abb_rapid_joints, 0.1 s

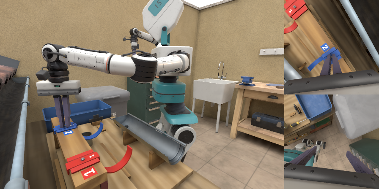R joints 21 126 12 119 -43 100 -150, 261 -355 422, 0 0 -100, 0 -100 0, 128. L joints 83 51 -73 67 81 -99 -69, 549 418 199, -1 0 -100, 99 11 -1, 8. Torso joints 369. Base. Camera 302 930 438, -9 -97 -24, -100 9 1
T_ROB_R: MoveAbsJ [21.3,125.7,11.6,119.0,-42.8,100.4,-149.6], vmax, fine, tool0;
T_ROB_R: g_MoveTo 128.0;
T_ROB_L: MoveAbsJ [83.1,51.2,-72.9,66.6,81.4,-99.4,-69.5], vmax, fine, tool0;
T_ROB_L: g_MoveTo 8.2;
Set_torso [369.1];
Set_base [0.0,0.0,0.0];

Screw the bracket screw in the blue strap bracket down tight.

T_ROB_L: MoveAbsJ [83.0,51.2,-72.7,66.8,81.1,-99.4,-98.3], vmax, fine, tool0;
T_ROB_L: g_MoveTo 8.1;
